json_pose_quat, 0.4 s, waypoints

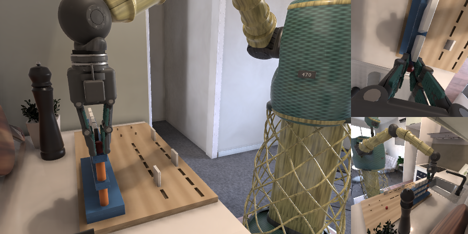R 979 -215 188, 0 0 -100, -88 48 0, 13. Base. Camera 1230 186 381, -74 -60 -30, -63 78 0
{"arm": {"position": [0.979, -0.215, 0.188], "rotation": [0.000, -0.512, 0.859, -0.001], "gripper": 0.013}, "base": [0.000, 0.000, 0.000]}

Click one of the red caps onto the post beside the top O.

{"arm": {"rotation": [-0.001, -0.512, 0.859, 0.000], "gripper": 0.031}}
